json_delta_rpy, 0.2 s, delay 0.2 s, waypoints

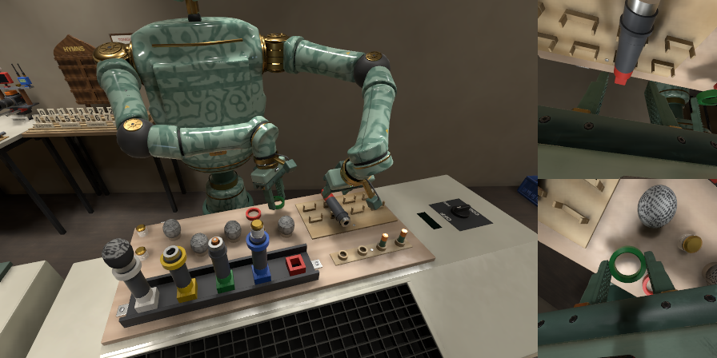R 371 150 57, 15 15 -98, 71 -71 0, 46. L 410 316 82, -52 -1 -85, 1 -100 1, 51. Base. Camera 902 18 523, -80 17 -58, 23 97 -4

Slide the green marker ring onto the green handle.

{"right": {"position": {"x": 62.3, "y": -55.0, "z": 48.5}, "rotation": {"roll": 0.0, "pitch": 0.0, "yaw": -0.3}, "grip": 0.32}, "left": {"position": {"x": -1.3, "y": 5.5, "z": -13.5}, "rotation": {"roll": 0.5, "pitch": 0.3, "yaw": -0.2}}, "base": {"forward": -0.1, "left": -0.8, "turn_left": 0.0}}
